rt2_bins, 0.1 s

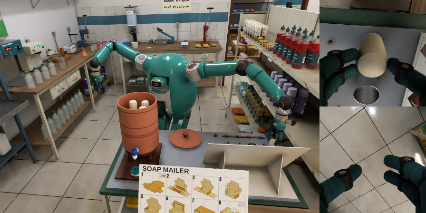R 307 -472 981, 0 -1 -100, 2 100 -1, 28, tips 0 -23 145, 12 22 146, -12 22 147. L 141 807 919, 1 -1 -100, 87 50 0, 35, tips 0 26 145, 12 -26 146, -12 -26 147. Base. Camera 1271 879 1666, -70 -54 -47, -59 80 -4

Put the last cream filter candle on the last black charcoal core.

0 128 128 128 128 128 128 198 128 128 128 128 128 128 128 128 128 128 128 128 128 128 128 214 128 128 128 128 128 128 128 128 128 131 120 130
